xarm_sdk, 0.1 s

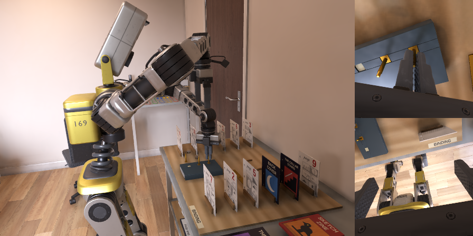R 375 -148 399, 0 0 -100, 0 -100 0, 110. L 461 75 70, 0 0 -100, 85 -52 0, 5. Base. Camera 127 -1043 604, 16 95 -27, 98 -18 -5
right.set_servo_cartesian([375.1, -148.3, 399.2, -180.0, 0.0, 0.0])
right.set_gripper_position(850)
left.set_servo_cartesian([460.8, 74.7, 70.0, -179.9, 0.0, 58.4])
left.set_gripper_position(37)
base.move(0.0, 0.0, 0.0)

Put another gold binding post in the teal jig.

left.set_servo_cartesian([460.7, 74.7, 70.1, -179.9, 0.0, 58.4])
left.set_gripper_position(137)
